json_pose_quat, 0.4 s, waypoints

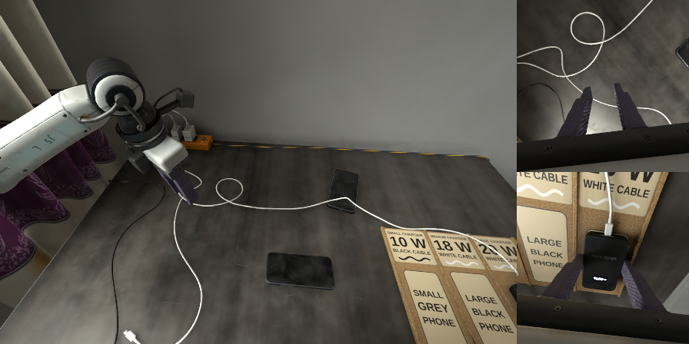R 340 -527 27, -32 0 -95, -1 -100 0, 68. L 483 198 130, 14 -10 -98, -57 -82 0, 39. Base. Head 5 44. Camera 152 7 526, 72 6 -69, 9 -100 0
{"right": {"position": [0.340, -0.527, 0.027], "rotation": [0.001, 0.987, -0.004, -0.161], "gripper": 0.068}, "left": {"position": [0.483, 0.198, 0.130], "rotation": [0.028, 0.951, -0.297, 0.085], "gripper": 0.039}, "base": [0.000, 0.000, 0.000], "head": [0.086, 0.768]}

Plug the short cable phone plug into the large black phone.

{"right": {"position": [0.340, -0.527, 0.032], "rotation": [0.002, 0.987, -0.005, -0.161], "gripper": 0.080}, "left": {"position": [0.485, 0.200, 0.130], "rotation": [0.028, 0.951, -0.295, 0.090]}, "head": [0.087, 0.766]}
